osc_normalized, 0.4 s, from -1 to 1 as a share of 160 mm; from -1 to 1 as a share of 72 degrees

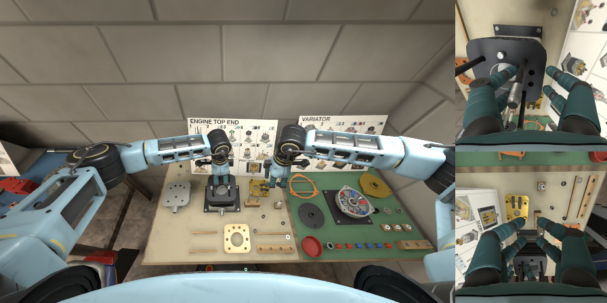R 403 -173 1005, 0 0 -100, -100 -1 0, 17, tips 18 -16 131, 19 17 131, -19 16 131, -19 -16 131. L 444 26 948, 0 0 -100, 100 5 0, 41, tips 18 30 131, 19 -28 131, -19 -28 131, -19 28 131. Base. Head 0 52. Camera 129 -1 1526, 62 0 -79, 0 -100 0

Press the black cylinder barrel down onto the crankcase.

[0.000, 0.000, 0.000, 0.000, 0.000, 0.000, 0.69, 0.000, 0.000, 0.000, 0.000, 0.000, 0.000, 0.000, 0.000, 0.000, 0.000, 0.000, 0.000, -0.022, -0.003, -0.037, 0.001, 0.002, -0.035, 0.03, 0.000, 0.000, 0.000, 0.000, 0.000, 0.000, 0.000, 0.000, 0.000, 0.000, 0.000, 0.000, 0.000, 0.000, 0.000, 0.000, 0.000]
